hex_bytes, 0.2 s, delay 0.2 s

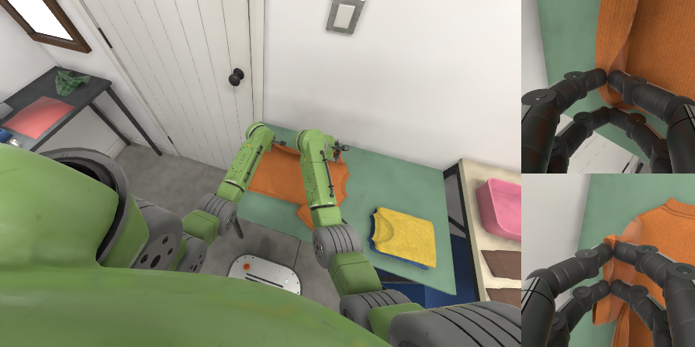R 303 657 474, 61 70 37, -9 53 -84, 0, tips 18 -3 147, 18 12 148, -18 8 147, -18 -5 147. L 37 734 581, 17 82 54, -25 57 -79, 0, tips 18 7 146, 18 -8 148, -18 -3 146, -18 6 146. Base. Camera 1565, 0 87 49, 100 0 0

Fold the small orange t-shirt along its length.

8028E37DE7A982F90FFFF8008008008008008008008008008008008008008237E87E58097FBFFF800800800800800800800800800800800800800800800
